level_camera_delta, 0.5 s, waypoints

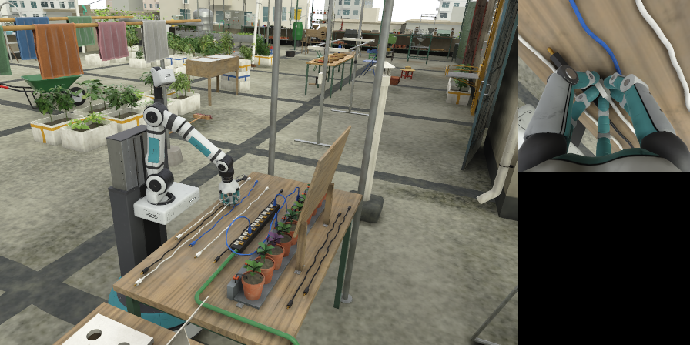R -120 965 1801, 11 97 22, -42 25 -87, 25, tips 0 -24 146, 13 -4 147, 11 14 146, -12 16 146, -15 -4 147. Base. Camera 983, 1 40 92, 100 -3 0

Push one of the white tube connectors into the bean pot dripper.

R500498498512500494485t500502499i495501498m497498498r501499499l506501498 B500500500
